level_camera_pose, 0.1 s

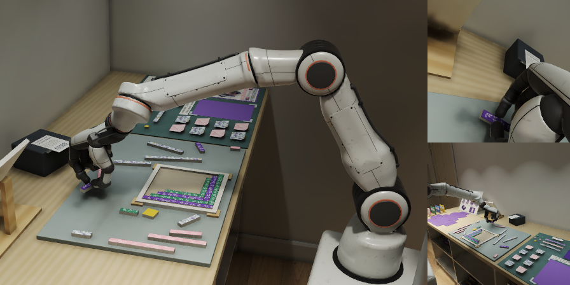R -268 742 1266, 0 100 1, -79 0 61, 0, tips 24 49 155, 26 79 157, 9 61 94, -14 58 85, -30 58 76. Base. Camera 782, 2 43 90, 100 -6 0
R433686567500600501421500561000t500500500i500500500m500500500r500500500l500500500 B500500500

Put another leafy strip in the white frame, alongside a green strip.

R446683569501600500416501555000t501507497i501494497m500501496r499501496l500501497
